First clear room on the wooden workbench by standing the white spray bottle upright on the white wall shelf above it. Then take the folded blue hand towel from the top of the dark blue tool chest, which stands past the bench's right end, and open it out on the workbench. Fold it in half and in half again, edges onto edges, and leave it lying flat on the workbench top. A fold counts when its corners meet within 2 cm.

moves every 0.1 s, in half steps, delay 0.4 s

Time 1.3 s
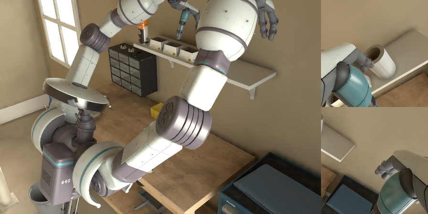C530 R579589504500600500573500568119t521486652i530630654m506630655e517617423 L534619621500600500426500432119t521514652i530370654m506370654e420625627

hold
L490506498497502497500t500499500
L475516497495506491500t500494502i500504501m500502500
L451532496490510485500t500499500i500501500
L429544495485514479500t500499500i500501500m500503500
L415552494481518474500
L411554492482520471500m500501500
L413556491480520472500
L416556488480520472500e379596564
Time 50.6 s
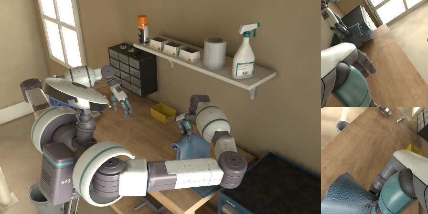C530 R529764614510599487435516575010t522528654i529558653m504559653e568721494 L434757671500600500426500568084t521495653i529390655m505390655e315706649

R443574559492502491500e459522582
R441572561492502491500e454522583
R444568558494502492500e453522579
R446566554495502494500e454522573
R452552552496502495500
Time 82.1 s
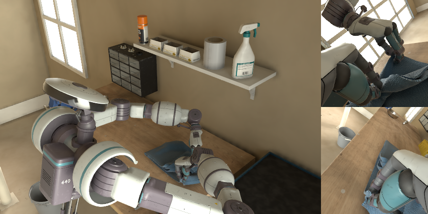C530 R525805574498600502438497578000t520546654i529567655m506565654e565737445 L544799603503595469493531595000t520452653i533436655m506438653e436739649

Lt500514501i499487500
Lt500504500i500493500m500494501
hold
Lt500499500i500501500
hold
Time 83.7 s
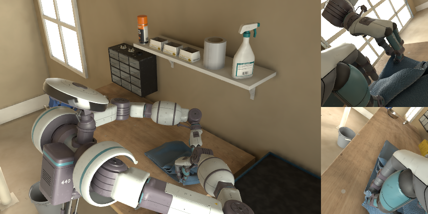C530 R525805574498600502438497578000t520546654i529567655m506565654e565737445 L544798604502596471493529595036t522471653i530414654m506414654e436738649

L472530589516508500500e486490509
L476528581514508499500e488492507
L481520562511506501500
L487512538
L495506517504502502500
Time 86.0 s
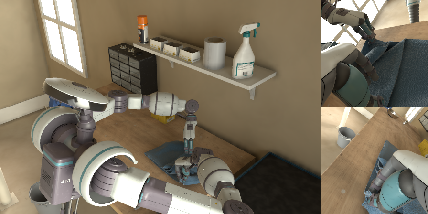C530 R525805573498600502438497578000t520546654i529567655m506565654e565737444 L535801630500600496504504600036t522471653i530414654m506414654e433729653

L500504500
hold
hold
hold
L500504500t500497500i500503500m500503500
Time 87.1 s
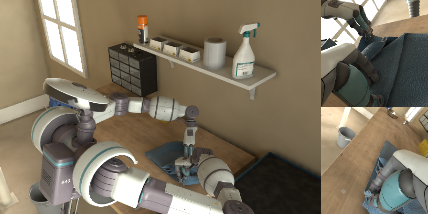C530 R525805573498600502438497578000t520546654i529567655m506565654e565737444 L535808627500600496504504600031t522468653i530417654m506417655e434732652

Lt500495500i500505500m500506500
Lt499495500i500506500m500506500
Lt499495500i500506500m500506499
Lt500494500i500506500m500507499
Lt500494499i500507499m500506499
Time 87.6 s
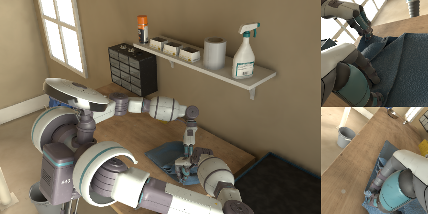C530 R525805573498600502438497578000t520546654i529567655m506565654e565737444 L535808627500600496504504600020t522464653i530423655m506424655e434732652

Lt500493500i500507500m500506500
Lt500494500i500507500m500505500
Lt500494500i500507499m500506500
Lt500492499i500507498
Lt501483495i500512496m501506497
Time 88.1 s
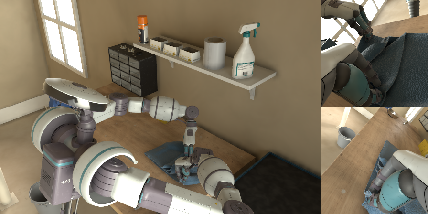C530 R525805573498600502438497578000t520546654i529567655m506565654e565737444 L535808627500600496504504600004t522457654i530432655m506433655e434732652

Lt503470489i499521492m501511494
Lt504460483i498527488m501515492
hold
L500502500
L500500500
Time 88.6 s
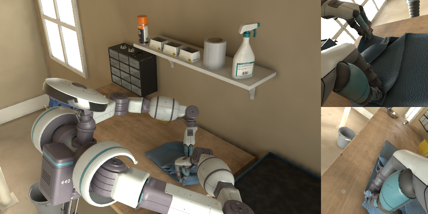C530 R525805573498600502438497578000t520546654i529567655m506565654e565737444 L535808627500600496504504600000t522455655i531436655m506435656e434732652

L502492499
L502480499
L499464496500496500500i498526488
L495446491502490499500
L489430480504482499500e463460525
L486426476506476501500e459454526
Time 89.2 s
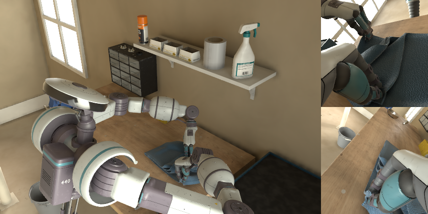C530 R525805573498600502438497578000t520546654i529567655m506565654e565737444 L535808627500600496504504600000t522455655i530436655m503439654e434732652

L487438477503478500500e465462520
L492460483500486500500
hold
L502496499500498500500
hold
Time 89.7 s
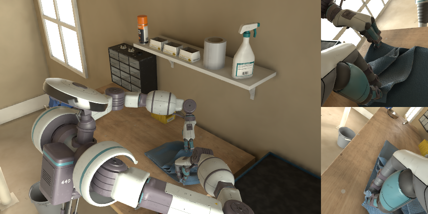C530 R525805574498600502438497578000t520546654i529567655m506565654e565737444 L534794624500600500493500600000t522454655i530436655m503440654e428724656

hold
hold
hold
L500500500
hold
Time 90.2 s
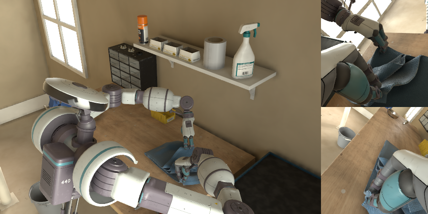C530 R525805574498600502438497578000t520546654i529567655m506565654e565737445 L533789622500600500487500599000t522454655i530436655m503440654e425721658

R502496499 L494494502500496500500
R502488499 L487486503500490500500
R500478497 L475472504500482500500
R500468497500502500500 L467462506500474500500
R502460493 L456450510499466498500t504461483e422468527
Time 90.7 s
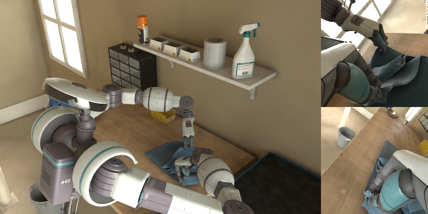C530 R525805573498600502438497578000t520546654i529567655m506565654e565737444 L533789622500600500487500599000t522454655i530436655m503440654e424721658

R503454495499504498500e505474493 L449444510497462500500
R502452493e506472495 L446440510497460500500
R503452495499504498500 L448440512499460498500
R504454492497504500500 L448442512500458500500
R505452493 L448440512498458501500
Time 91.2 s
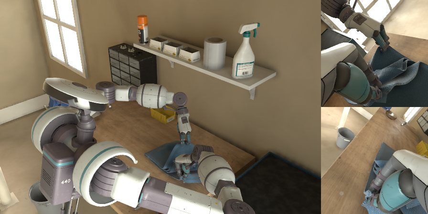C530 R526799573498600503438497579000t520546654i529567655m506565654e565735443 L527781624500600501469499595000t522454655i530436655m503440654e413717663

R502452493497502500500 L449440510497460500500e414458505
R502454493499504498500 L448442512499460498500
R505450493499504498500 L448440512499460498500
R505450493 L443442512500460500500
R505444491497504500500 L440440515500460500500
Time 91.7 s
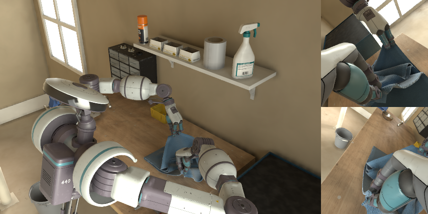C530 R527787571499600501441498580000t520546654i529567655m506565654e566729441 L514766626500600500438500578000t521454655i530436655m503440654e390708667

R507436489497504500500e502468493 L436434523499460498500
R508428488497504503500e502464490 L430432528500460497500
R507422487497504503500 L424430533500460497500
R509418485495506504500 L420430534500460497500
R510416487497506503500 L419428537500460497500e401486470
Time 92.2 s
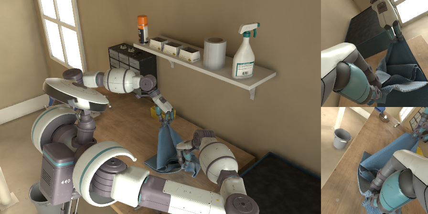C530 R528775569500600500443500582000t520546654i529567655m506565654e567724440 L500752630500600500415500552000t521454655i530436655m503440654e368699667

R510416487497506503500 L421428539502460496500e405486466
R509418485495506504500 L421430536502460496500
R510414484495506504500 L421428536503460497500
R509416485495504504500e502466499 L419430537502460499500
R509418485496506501500e502464499 L421430539500460497500
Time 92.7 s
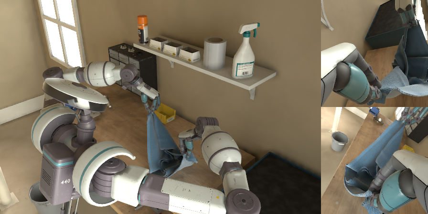C530 R530753565497600498447500585000t520546654i529567655m506565654e567715437 L479732639504600501401504516000t520454654i530436655m503440654e338694659

R509418485496506501500e501466502 L419432537502460496500
R503422482494510502500e500470497 L418440535502460496500
R499422480495512504500e498470494 L417444534502460496500
R496426475494514502500e497468490 L417452534499460496500
R493428472494516502500 L417454534501460494500
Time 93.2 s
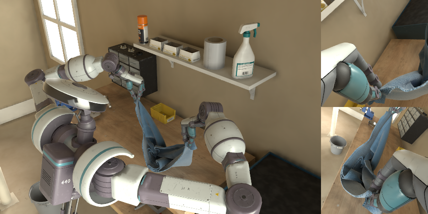C530 R532732561495600495451502587000t520546654i529567655m506565654e567707436 L459715649507600504402507481000t520454654i530436655m503440654e319695651

R491430473494516502500 L416460532501460494500
R491430473494518502500 L416460532501460494500
R491430473494518502500 L416460532501460494500
R489430473494516502500 L414458534501460494500
R481436474494514502500 L410462532499460496500
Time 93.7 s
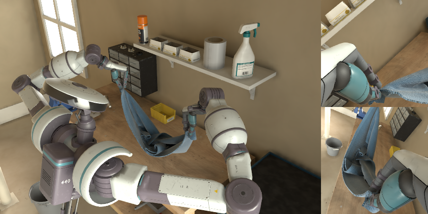C530 R531713555491599491461505592000t520546653i529567655m506565654e566699434 L439702658510599507415512448000t520454654i530436655m503440654e306700641

R470442475496512501500e496468498 L404466531499460496500
R454454478497508500500e495466497 L397474529497462497500
R440462479497506500500 L392478526497462497500e469532468
R430476480 L388488521497464497500e467536465
R427492477 L393500514496468498500e467542460
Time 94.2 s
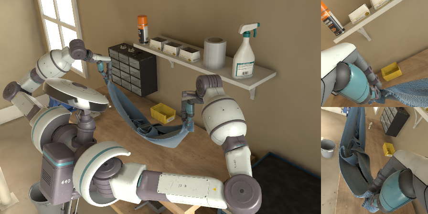C530 R527696549488599489474508596000t520546653i529567655m506565654e565692433 L417692666513599510439516422000t519454654i530437655m503439654e296706633

R436504475 L409512505497476500500
R447520473 L428524497498484501500
R464524475 L451526491498492501500
R478522482 L471522490
L489514493
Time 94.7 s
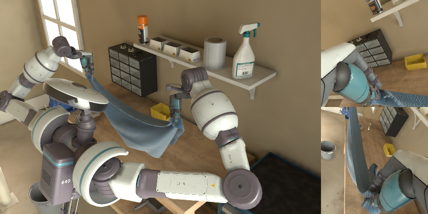C530 R511689543488599488478509597000t520546653i529567655m506565654e564687432 L390689672514598511466515407000t519454654i530437655m503439654e287715623

R499506498
hold
hold
hold
hold
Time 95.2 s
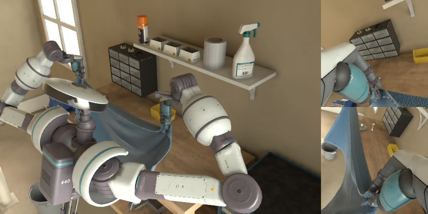C530 R504694539488598488478509597000t520546653i529567655m506565654e563688430 L381694670513599511471515405000t519454654i530437655m503439654e283720616

hold
hold
hold
hold
hold
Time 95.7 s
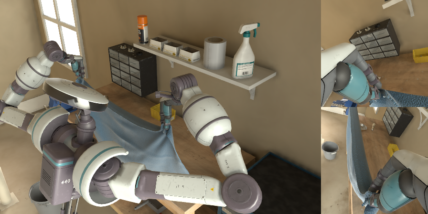C530 R504694539487598488478509597000t520546653i529567655m506565654e563688429 L381694670513599511471514405000t519454654i530437655m503439654e283720617

hold
hold
hold
hold
hold
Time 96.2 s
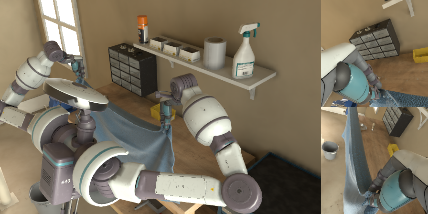C530 R504694539487598488478509597000t520546653i529567655m506565654e563688429 L381694670513599511471514405000t519454654i530437655m503439654e283720617

hold
hold
hold
hold
hold
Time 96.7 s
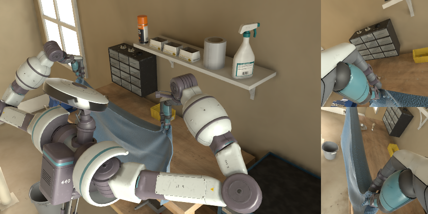C530 R504694539487598488478509597000t520546653i529567655m506565654e563688429 L381694671513599511471514405000t519454654i530437655m503439654e283720617

hold
hold
hold
hold
hold
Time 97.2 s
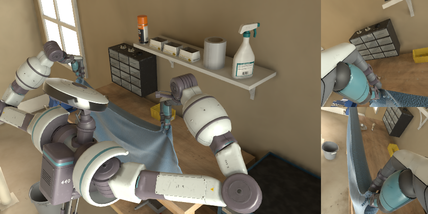C530 R504694539487598488478509597000t520546653i529567655m506565654e563688429 L381694671513599511471514405000t519454654i530437655m503439654e283720617

hold
hold
hold
hold
hold
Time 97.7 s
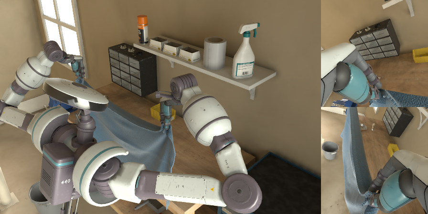C530 R504694539487598488478509597000t520546653i529567655m506565654e563688429 L381694670513599511471514405000t519454654i530437655m503439654e283720617

hold
hold
hold
hold
hold
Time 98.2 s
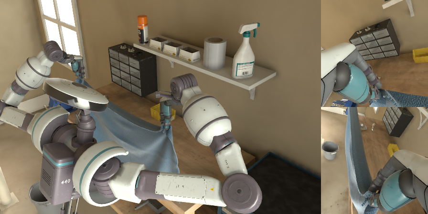C530 R504694539487598488478509597000t520546653i529567655m506565654e563688429 L381694670513599511471514405000t519454654i530437655m503439654e283720617

hold
hold
hold
hold
hold
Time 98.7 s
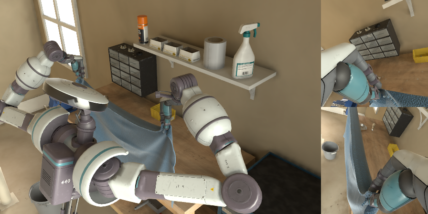C530 R504694539487598488478509597000t520546653i529567655m506565654e563688429 L381694670513599511471514405000t519454654i530437655m503439654e283720617

hold
hold
R501510502501496502500 L501510502
R505524503501494502500 L503524503
R509548508501490502500 L506546508e487520477
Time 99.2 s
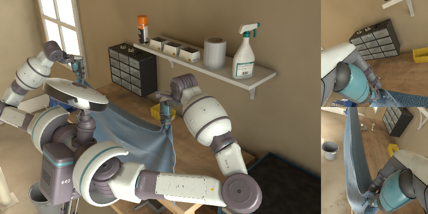C530 R504694539487598488478509597000t520546653i529567655m506565654e563688429 L381694670513599511471514405000t519454654i530437655m503439654e283720617

R514564511503486500500 L512564511e490522475
R524578524504484499500 L520578522498498501500e491516479
R536580535506484498500 L532580533498498504500e495500491
R546580548505488496500 L544580544497496505500e507484512
R555572556506492495500 L554572554494496505500e517474530
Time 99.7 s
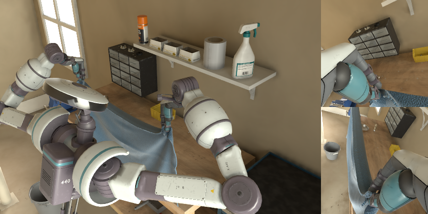C530 R505701540487598488472508596000t520546653i529567655m506565654e564693428 L382701671513599511471514405000t519454654i530437655m503439654e281723613

R560568562508494494500e509528521 L559568560492496506500e526466545
R563564562508496491500e508522522 L562564563493494508500e534462555
R563562562508496491500e509524527 L562562561495494507500e538460557
R562566563508496491500e511530530 L561566559495494507500e544464557
R562564563509496492500e510528531 L562564561495494507500
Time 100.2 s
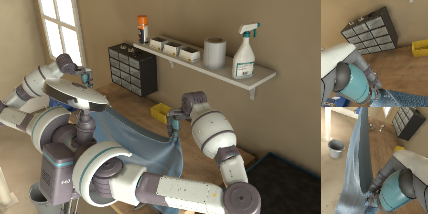C530 R516720551490599491462505592000t520547653i529567655m506565654e566702431 L391720681509599507473509404000t519454654i530437655m503439654e283719617

R564562564509498492500 L560562562495494507500
R564564564507500492500m501489494 L559564560497496505500
R563564562 L559564557498496501500
R562564561503502497500 L558564556500494500500
R565566561503504497500e506526539 L557568554500494500500
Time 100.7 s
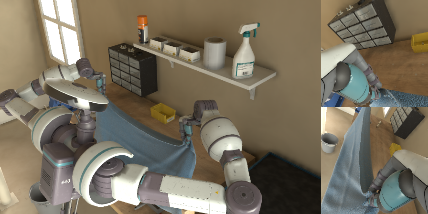C530 R532737566497600497459502591000t520547653i529567655m506565654e568709439 L406737696502600501477502403000t519454654i530437655m503439654e295710632

R566566562503506497500e506522542 L557566554502494499500
R566566562502506499500e505524547 L558566553502494499500
R565568561502506499500e503528549 L557566554502494499500
R565566561500506497500 L558568553502494499500
R565566561500506497500 L557566554503494500500
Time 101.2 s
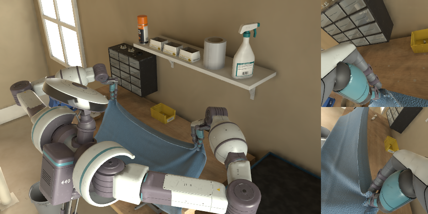C530 R548753582499600499460500592000t520547653i529567655m506565654e570716450 L421753710499600499482499402000t519454654i530437655m503439654e309704644

R566566562502506499500 L558568553503494500500e574494541
R565566561502506499500 L560566555502494499500e574496538
R565566561502506499500 L560566555502494499500e577500535
R563570559500508497500 L556570553502494499500e582508534
R562570561502510496500 L556570553502494499500e581512530
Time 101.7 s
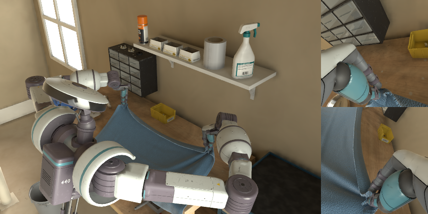C530 R563769595499600499464501593000t520547653i529567655m506565654e571722461 L434769721499600499486499401000t519454654i530437655m503439654e323703653

R559574557502512496500 L556576553502494499500e585518529
R558574556502514499500 L554578551e588522526
R554572551502514499500 L552576548503496500500
R549564548503514497500 L548568543503494500500
R537556537502510496500 L538560534
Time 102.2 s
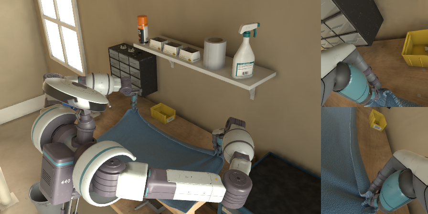C530 R579787610499600499470501595000t520547653i529567655m506565654e569730477 L448787735500600499491499400000t518454654i530437655m503439654e343704662

R529544526500506497500e488514536 L524548524
R518524516502504499500e494504521 L514530514
R506514508 L505516506
R501508502 L503508500
L501500502502498499500
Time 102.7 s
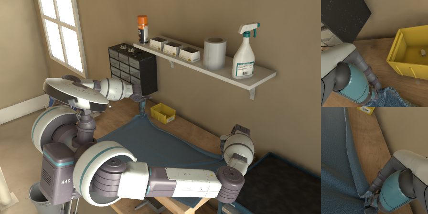C530 R592805622499600499480501598000t520547653i529567655m506565654e566738492 L460805746499600499495499400000t518454654i530437655m503439654e364710667

hold
hold
hold
hold
hold
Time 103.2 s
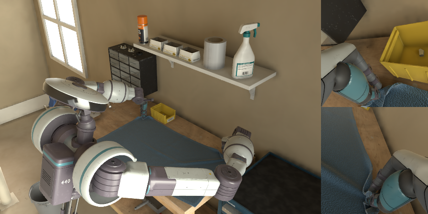C530 R594809624500600500481500598000t520547653i529567655m506565654e565739495 L462809748499600500496500400000t518454654i530437655m503439654e368713667

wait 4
Rt505530487i500480491m501493495 Lt506467486i499520491m503507495
Rt503508496i501500498m500509500 Lt504491495i500496500m502492499
Rt501480500i500520500m500521500 Lt503520500i501474501m500471502
Rt500470500i499525500m500525500 Lt504528500i501469501m501465502
Rt501469500i498525499m500520500 Lt502531501i500474499m502473500
